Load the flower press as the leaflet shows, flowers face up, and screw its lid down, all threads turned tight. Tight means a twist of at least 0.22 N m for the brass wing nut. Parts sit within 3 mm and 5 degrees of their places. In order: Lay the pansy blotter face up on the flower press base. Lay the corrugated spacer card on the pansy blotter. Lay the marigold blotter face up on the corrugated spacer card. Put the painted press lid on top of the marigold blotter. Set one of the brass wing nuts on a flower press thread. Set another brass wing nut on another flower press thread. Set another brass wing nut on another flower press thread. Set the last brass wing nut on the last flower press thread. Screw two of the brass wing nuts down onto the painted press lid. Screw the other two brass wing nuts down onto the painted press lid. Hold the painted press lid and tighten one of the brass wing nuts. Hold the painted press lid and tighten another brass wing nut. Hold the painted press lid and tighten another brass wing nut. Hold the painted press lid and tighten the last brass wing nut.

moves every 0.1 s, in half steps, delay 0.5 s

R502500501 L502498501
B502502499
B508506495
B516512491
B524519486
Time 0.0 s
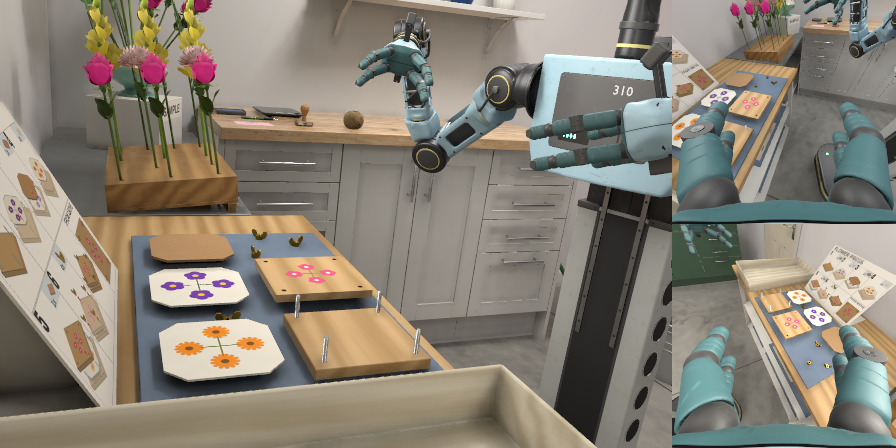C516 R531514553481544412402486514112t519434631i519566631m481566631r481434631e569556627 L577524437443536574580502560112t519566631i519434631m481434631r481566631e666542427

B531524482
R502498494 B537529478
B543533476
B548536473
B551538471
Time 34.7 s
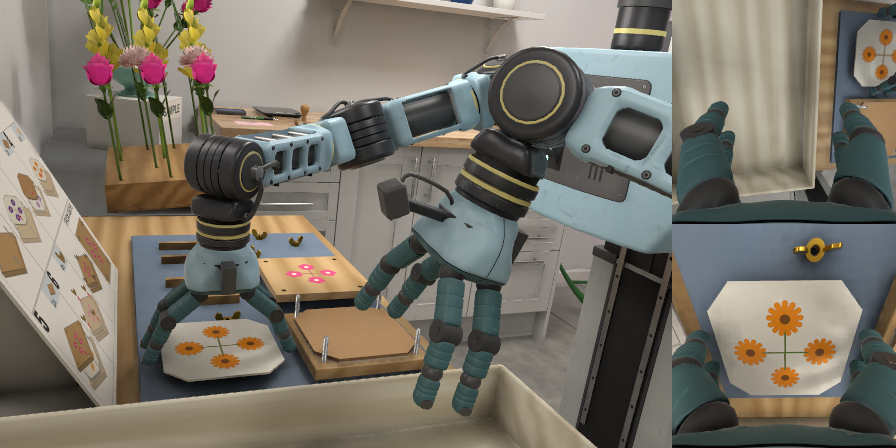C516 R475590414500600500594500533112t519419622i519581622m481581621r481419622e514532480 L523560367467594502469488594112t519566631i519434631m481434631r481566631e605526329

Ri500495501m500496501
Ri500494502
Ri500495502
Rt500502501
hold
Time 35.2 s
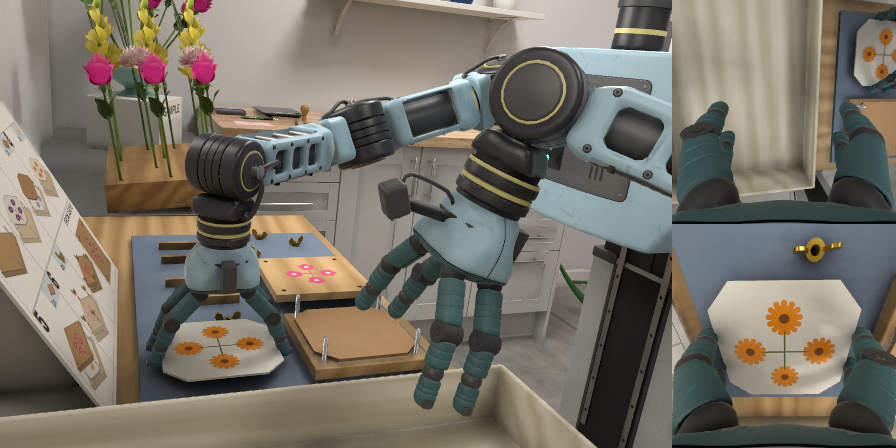C516 R475590414500600500594500533112t519425627i519576626m481576626r481425626e514532480 L523560367467594502469488594112t519566631i519434631m481434631r481566631e605526329

hold
R501482503
R502462504
R505434503
R516418505
R544426514
R575446524
R603470533
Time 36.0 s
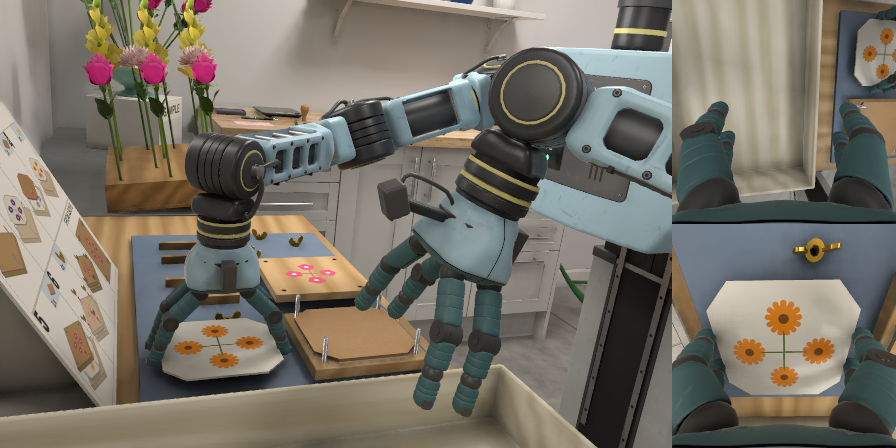C516 R474588414500600500594500533112t519424625i519575625m481575625r481424625e514531481 L523560367467594502469488594112t519566631i519434631m481434631r481566631e605526329

R617486537
R624496539e494524558
R627502539e495516552
R621508537e494502543
R610510532e494498534
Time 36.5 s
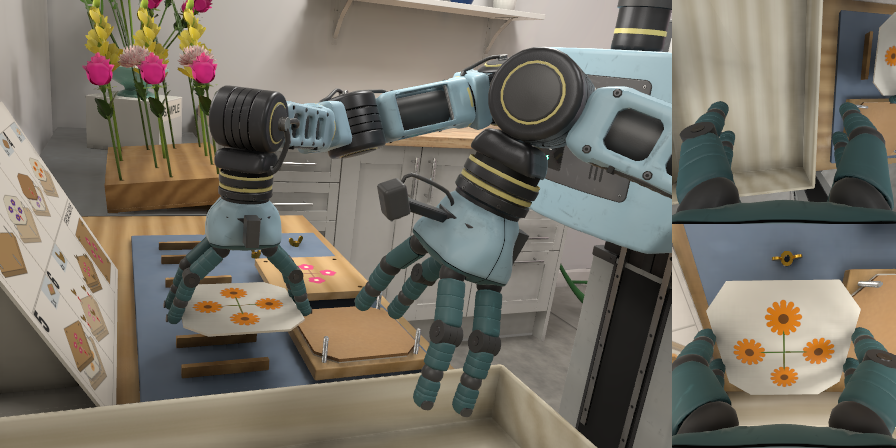C516 R484576417499600500594501533112t519424625i519575625m481575625r481424625e510530489 L523560367467594502469487594112t519566631i519434631m481434631r481566631e605526329

R589512528
R569512523
R545508515
hold
hold
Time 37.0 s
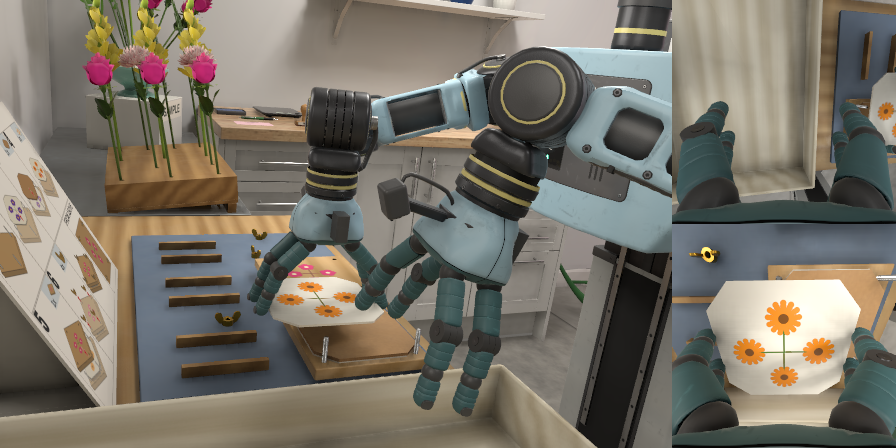C516 R507576423498600500594502533112t519424625i519575625m481575625r481424625e509533499 L523560367467594502469487594112t519566631i519434631m481434631r481566631e605526329

hold
R501500503
R501500503
hold
hold
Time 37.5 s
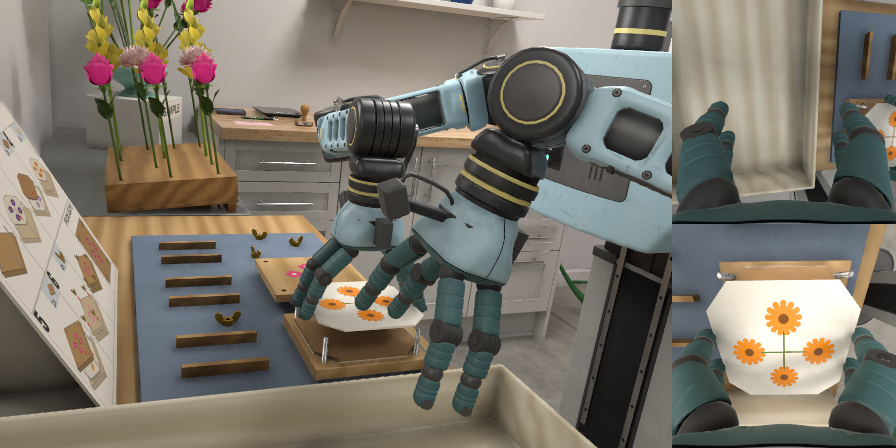C516 R516577426500600500594500533112t519424625i519575625m481575625r481424625e509534501 L523560367467594502469488594112t519566631i519434631m481434631r481566631e605526329

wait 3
R497510512
R493520522
R493532522498500499500
R497540515
R500542507
R502540504
R502528501
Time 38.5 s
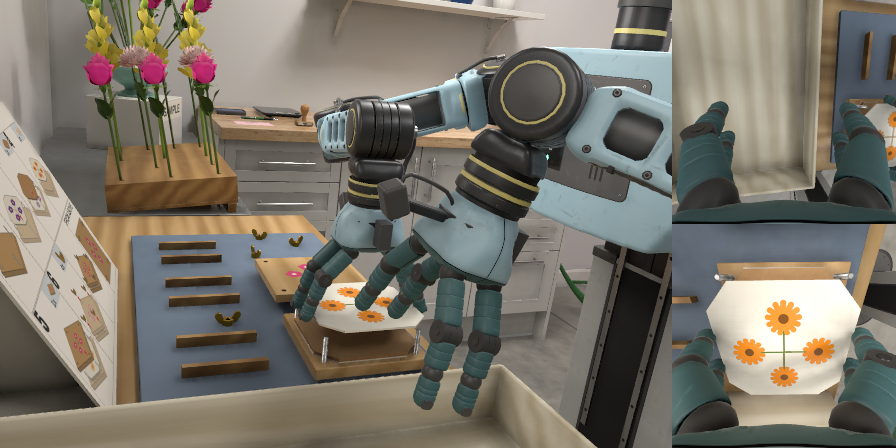C516 R516579427500600500594500533112t519424625i519575625m481575625r481424625e509535503 L523560367467594502469488594112t519566631i519434631m481434631r481566631e605526329

R501516503i500497502m500498501
R501506503t500501500i500499500m500499500r500501500
Rt500499499i500501499m500501499r500499499
Rt500496498i500503498m500503498r500496498
Rt500495497i500504497m500504497r500495497
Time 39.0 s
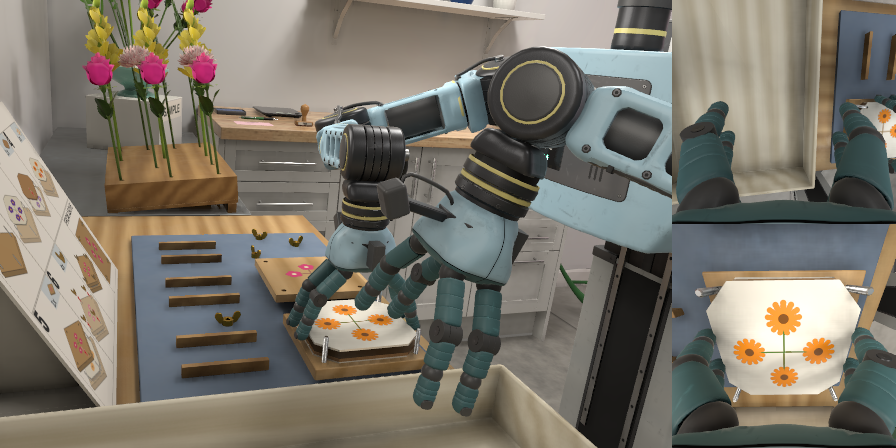C516 R515587429501600500594500533112t519424625i519575625m481575625r481424625e510538505 L523560367467594502469488594112t519566631i519434631m481434631r481566631e605526329

Rt500496497m500503498
Rm500502498
Ri500502499m500502499
hold
hold
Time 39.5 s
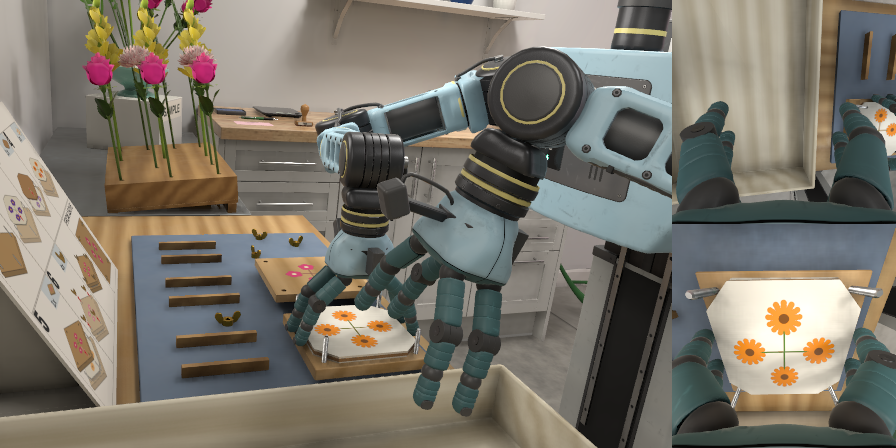C516 R515588429500600500594500533112t519422624i519577624m481577624r481422624e510538505 L523560367467594502469488594112t519566631i519434631m481434631r481566631e605526329

R502472501 Lt500488500i500512500m500512500r500488500
R501444503t500506504i500494504m500494504r500505503
R498414511500498500500t500512508i500489508m500488508r500511507 Lt500489500i500511500m500511500r500489500
R496404521500492500500i500487508m500488508r500513508e484450511 Lt500489499i500510499m500510499r500490499
R491420532496480502500t500511506i500487507m500488507r500512507e483444530 Lt500489500i500511500m500511500r500489500
R488446540493468503500t500512503i500486504m500488504r500512504e489454547 Lt500489500i500511500m500511500r500489500
R486470548492458502500t500511502i500488502m500488502r500512502 Lt500488500i500512500m500512500r500488500
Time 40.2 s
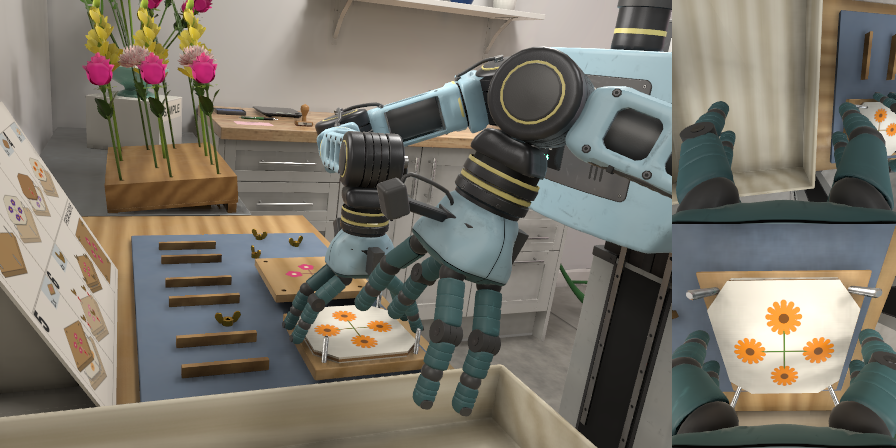C516 R515586429500600500594500533112t519419622i519581622m481581622r481419622e510537505 L523560367467594502469488594104t519559632i519439632m481439632r481561632e605526329

R484484554492454502500t500513500i500488500m500487500r500513500 Lt500488500i500511500m500511500r500489500
R483494560491454503500t500512500i500489500m500489500r500512500 Lt500494500i500511500m500511500r500489500
R482496562491452503500t500511500i500490500m500489500r500511500 Lt500495500i500505500m500505500r500495500
R481498564489452502500t500512500i500489500m500489500r500512500 Li500505500m500505500r500495500
R481498564489452502500t500512500i500489500m500489500r500512500 Lt500496499i500505499m500505499r500495499
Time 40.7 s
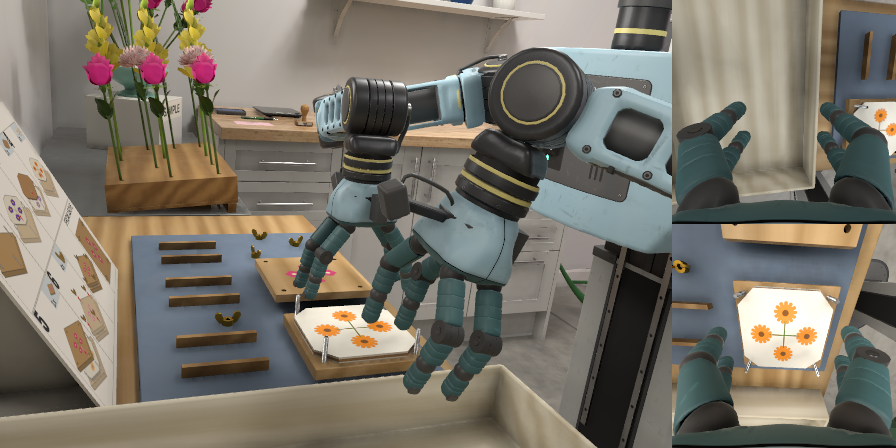C516 R514571433499600497590502544109t519438631i519563631m481564631r481436631e507528511 L523560367467594502469487594071t519542631i519456631m481456631r481544631e605526329

R481498564491452503500t500512500i500489500m500489500r500511500 Lt500491498i500513497m500513497r500487497
R482498562491452503500t500511500i500489500m500489500r500512500 L500498507t500497499i500504499m500504499r500496499
R480498561491452503500t500505500i500489500m500489500r500510500 L496502533504500498500t500502501i500498501m500498501r500502501
R480498561491452503500t500504500i500496500m500495500r500505500 L489506562506500494500
R480498561491454503500i500495500m500495500r500504500 L482512595509502494500i500496501m500496501r500504501
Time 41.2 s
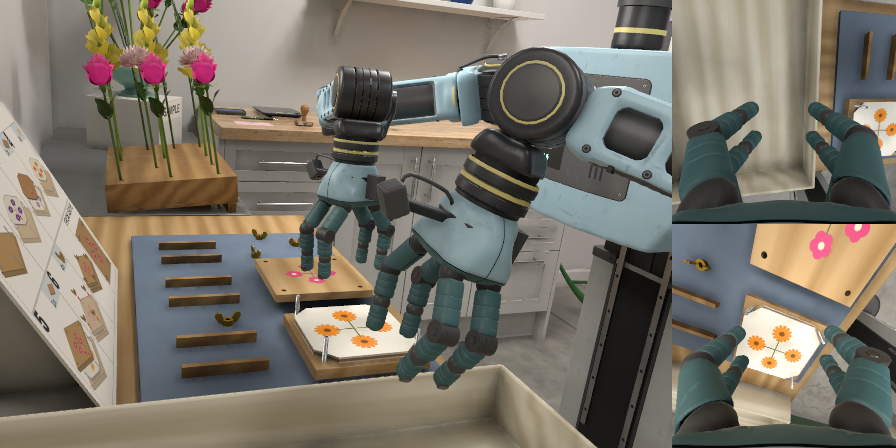C516 R510569445500599490571508570074t519456631i519547632m481547631r481454631e510527528 L523560367467594502469487594049t519532631i519467631m481467631r481533631e605526329

R480498561491454503500t500505499i500494499m500495499r500506499 L477514618510502492500
R479498563489452502500t500501500i500499500m500499500r500501500 L475516631513502491500
R481498564489452502500t500499500i500499500m500499500r500501500 L476514637514502490500
R482498562489452502500r500499500 L475516639514502490500
R482498562491452503500t500499500 L475516639514504490500
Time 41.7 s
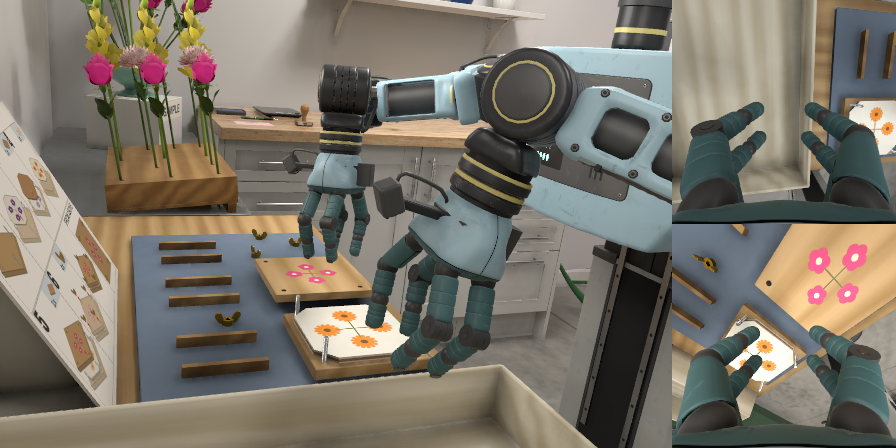C516 R506569456501599484547514587050t519467631i519534632m481534631r481467631e515525540 L522560371468595503469486594043t519530631i519471631m481471631r481529631e602527329

R479500565490452505500 L475516639515504491500
R477502569488454507500 L475516639515502491500
R476504575487454509500 L475516639514502493500
R475504576486454510500 L475516639514502493500
R478504567489460510500 L475514639514502493500
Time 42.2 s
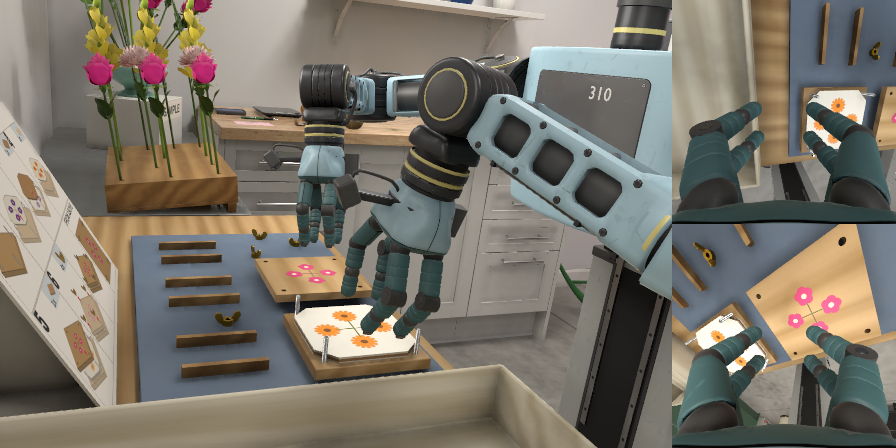C516 R502569468506597478516521596045t519469631i519531631m481531631r481469631e523523552 L517563397475596511469481593046t519531631i519469631m481469631r481531631e582535339

R483502556490468508500 L475512636514502493500
R489502536494478506500 L475512636513502491500
L474510633512502493500
L479508617510502495500
L483504596509502497500
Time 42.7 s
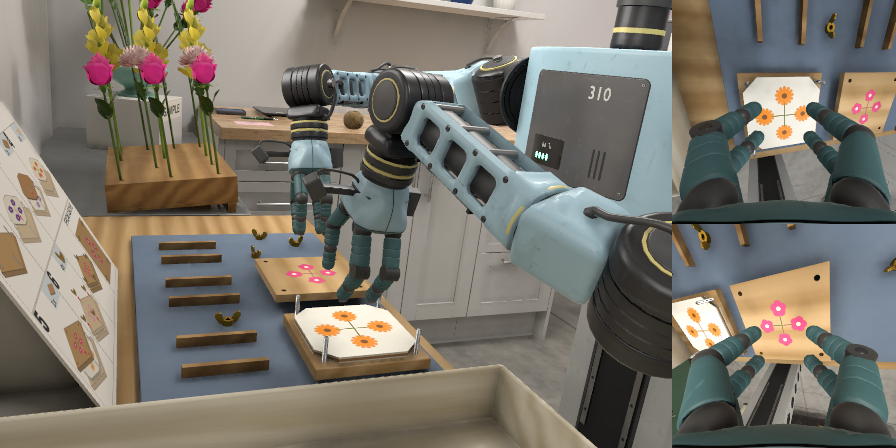C516 R496570483510595472480530593045t519469631i519531631m481531631r481469631e534518563 L511567427483596521469474591046t519531631i519469631m481469631r481531631e562539359

L492502561
hold
hold
hold
R503498499
